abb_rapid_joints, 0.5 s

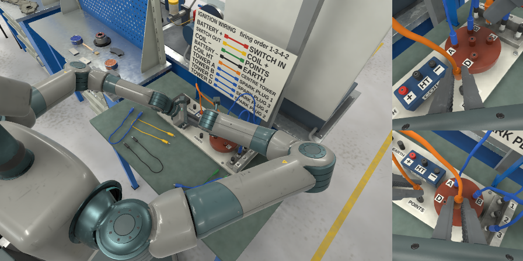R joints 90 43 -111 120 42 -66 82, 648 -189 174, 57 6 -82, 17 -98 5, 14. L joints 70 24 -97 96 44 -33 34, 671 -88 108, 41 -62 -67, -84 -54 0, 14. Torso joints 855. Base. Camera 31 -410 1005, 53 30 -80, 49 -87 1
T_ROB_R: MoveAbsJ [90.1,43.0,-111.0,120.3,42.0,-65.9,82.3], vmax, fine, tool0;
T_ROB_R: g_MoveTo 14.0;
T_ROB_L: MoveAbsJ [70.4,23.6,-97.3,95.8,44.2,-33.5,34.4], vmax, fine, tool0;
T_ROB_L: g_MoveTo 14.5;
Set_torso [854.8];
Set_base [0.0,0.0,0.0];

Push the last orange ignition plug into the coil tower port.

T_ROB_R: MoveAbsJ [81.4,35.7,-109.0,115.1,27.7,-81.3,106.4], vmax, fine, tool0;
T_ROB_R: g_MoveTo 0.5;
T_ROB_L: MoveAbsJ [79.8,19.4,-103.7,79.6,72.6,-29.1,14.3], vmax, fine, tool0;
T_ROB_L: g_MoveTo 0.0;
Set_base [0.0,-0.2,0.0];
